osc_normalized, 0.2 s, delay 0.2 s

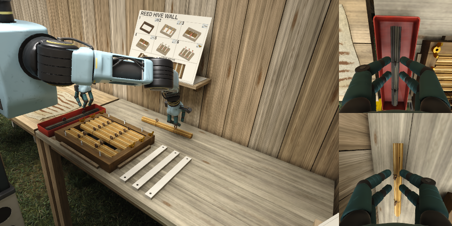R 656 -229 90, 42 4 -91, -90 -8 -42, 16, tips 19 -16 131, 19 16 131, -19 15 131, -19 -16 131. L 466 276 86, 0 0 -100, 3 -100 0, 17, tips 19 17 131, 19 -17 131, -19 -16 131, -19 16 131. Base. Camera -219 -768 633, 74 50 -44, 59 -81 7

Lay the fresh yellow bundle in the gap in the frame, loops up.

[0.000, 0.000, 0.000, 0.000, 0.000, 0.000, 0.71, 0.000, 0.000, 0.000, 0.000, 0.000, 0.000, 0.000, 0.000, 0.000, 0.000, 0.000, 0.000, -0.229, 0.034, 0.018, 0.005, -0.007, 0.551, 0.70, 0.000, 0.000, 0.000, 0.000, 0.000, 0.000, 0.000, 0.000, 0.000, 0.000, 0.000, 0.000, 0.000, 0.000, 0.000]
